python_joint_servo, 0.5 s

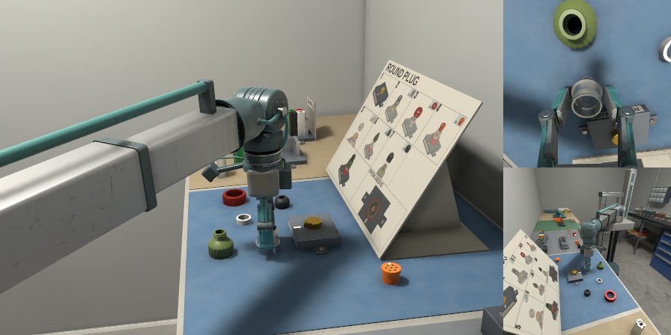R joints 40 91 230 164 0 -91 -120, 704 -548 917, 0 0 -100, 98 -18 0, 47. Torso joints 637. Camera -78 -467 1348, 93 -7 -36, -10 -99 -6
arm.servo_j([0.698, 1.591, 0.230, 0.164, 0.002, -1.591, -2.089])
arm.gripper.move(0.047)
torso.move(0.637)

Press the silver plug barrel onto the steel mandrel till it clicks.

arm.servo_j([0.698, 1.587, 0.230, 0.164, 0.002, -1.587, -2.089])
arm.gripper.move(0.024)
